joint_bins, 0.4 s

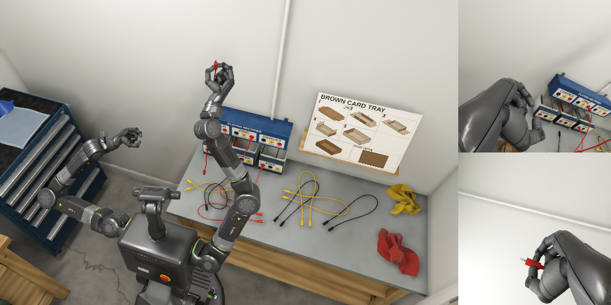R joints 157 19 -75 58 -130 57 -27, 472 -105 873, 61 61 50, 71 -71 0, 1, tips 19 35 106, 19 56 107, 6 45 62, -10 43 56, -22 42 51. L joints 142 88 -92 123 -78 55 -93, 429 261 372, 31 -85 -42, -94 -34 0, 10, tips 17 -29 107, 18 -65 108, 6 -43 74, -10 -40 66, -21 -39 60. Torso joints 195. Base. Camera -362 -449 1602, 56 20 -81, 32 -95 -1

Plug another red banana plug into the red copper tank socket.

128 128 128 128 128 128 128 0 128 128 128 128 128 128 128 128 128 128 128 128 128 128 128 128 128 128 128 128 128 128 26 128 128 128 128 128 128 128 128 128 128 128 128 128 128 128 128 128 128 128
